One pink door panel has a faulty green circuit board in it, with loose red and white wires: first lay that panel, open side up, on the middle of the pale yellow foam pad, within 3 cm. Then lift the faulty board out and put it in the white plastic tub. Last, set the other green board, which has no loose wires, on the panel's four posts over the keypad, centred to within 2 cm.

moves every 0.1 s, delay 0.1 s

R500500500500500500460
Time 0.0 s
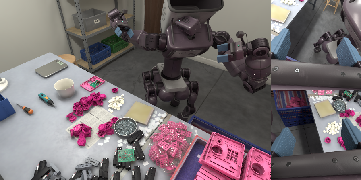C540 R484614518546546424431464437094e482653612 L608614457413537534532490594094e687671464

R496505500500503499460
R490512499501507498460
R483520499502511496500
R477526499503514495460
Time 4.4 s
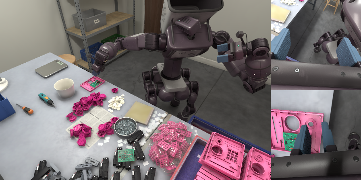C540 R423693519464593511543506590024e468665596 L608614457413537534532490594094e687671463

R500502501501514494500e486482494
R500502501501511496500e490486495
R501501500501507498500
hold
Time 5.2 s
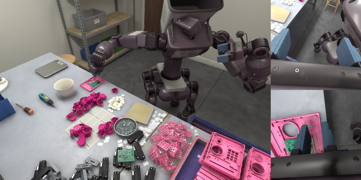C540 R423694520474594520560500580024e461657593 L608614457413537534532490594094e687671463

R505518501e500490504
R507526501e501495503
R506529501e503506500
R504526501e504510500
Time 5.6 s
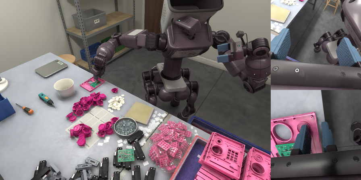C540 R425701520473594519560501580024e461655594 L608614457413537534532490594094e687671464

R503528501
R503530501
R498503499500500500500
hold
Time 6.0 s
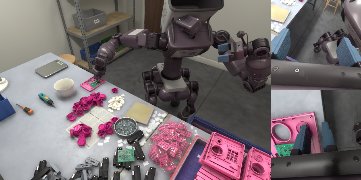C540 R425701520471594517561504580024e462655595 L608615457413537534532490594094e687672464

hold
R500503501501500499500
hold
hold
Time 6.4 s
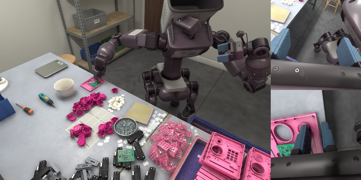C540 R425701520471594517561504579024e462655595 L608614457413537534532490594094e687671464

R500501501
hold
R500500500
R501499502502500498500
R502499504503500497500
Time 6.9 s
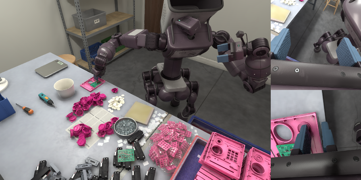C540 R425701520472594518561503579024e462655595 L608614457413537534532490594094e687671464

R502499504502500497500
hold
hold
R500500500500500500476
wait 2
